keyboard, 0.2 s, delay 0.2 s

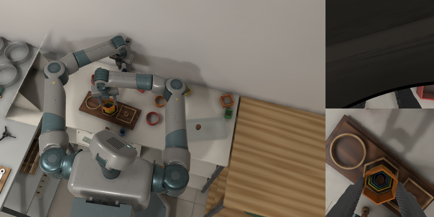R -230 1537 758, 0 100 0, 99 0 16, 61. L -161 1576 1001, 3 100 9, 93 0 -36, 42. Base. Camera 1633, 3 90 43, 100 -4 0

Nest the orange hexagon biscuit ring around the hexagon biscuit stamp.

R> d1 f17 w1 x4 L> f12
